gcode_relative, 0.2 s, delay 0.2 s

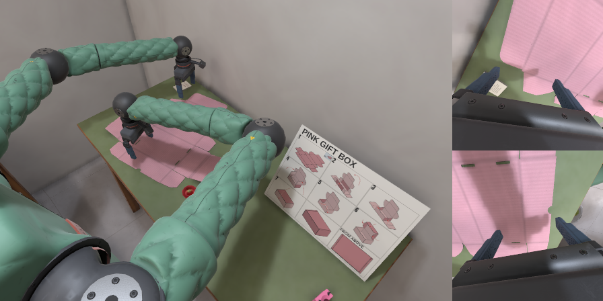R 588 278 86, 3 0 -100, -99 -13 -2, 110. L 969 331 86, -3 -1 -100, -99 -14 4, 110. Base. Camera 90 -420 959, 55 34 -76, 51 -86 -2

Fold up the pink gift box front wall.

T1 G91 G1 X-0.7 Y2.0 Z-11.6 A-0.2 B-0.1 C-0.5 S110.0
T2 G91 G1 X2.0 Y-1.6 Z-12.0 A-0.3 B-0.1 C-0.5 S110.0
